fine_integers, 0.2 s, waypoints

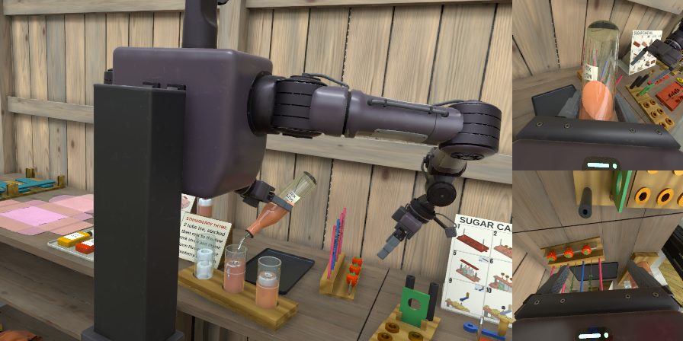R 464 -360 184, 1 51 -86, -100 0 0, 110. L 401 -63 256, 68 -55 -49, -56 -82 15, 59. Base. Camera -614 -506 570, 87 46 -19, 48 -88 7
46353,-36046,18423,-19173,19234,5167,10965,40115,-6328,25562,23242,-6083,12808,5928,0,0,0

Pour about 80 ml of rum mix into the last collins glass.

46339,-35987,18442,-19184,19242,5151,10965,41389,-6542,24413,23986,-6162,11797,4658,-2,-1,0
